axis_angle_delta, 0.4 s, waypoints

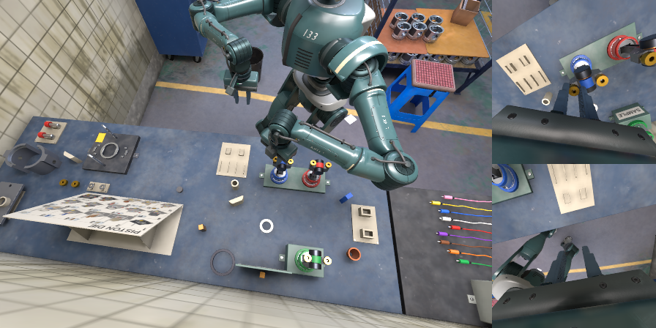R 352 34 1041, 0 1 -100, 82 -57 0, 32. L 349 286 999, 0 0 -100, -30 95 0, 19. Base. Camera 570 552 1697, -15 -38 -91, -89 45 -4

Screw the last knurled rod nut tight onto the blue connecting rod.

right position: 0.0 0.0 0.0
left position: 0.0 0.1 -0.1; rotation: 0.00 0.00 -1.00 51.5; gripper: 1.5
base: 0.0 0.0 0.0
